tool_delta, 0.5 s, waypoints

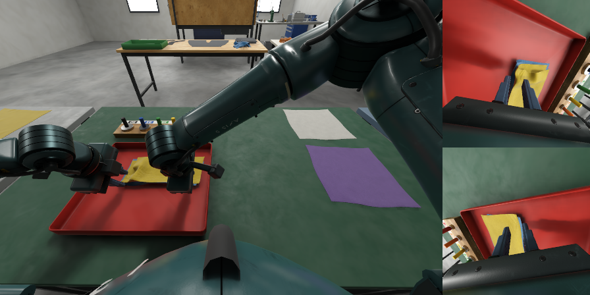R -91 373 269, 1 93 37, 0 37 -93, 25. L -290 371 268, 0 93 37, -1 -37 93, 25. Base. Head 0 43. Camera 431, 0 68 73, 100 0 0

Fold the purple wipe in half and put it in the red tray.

R520450429465500500500 L480552431536500500500 B500499500
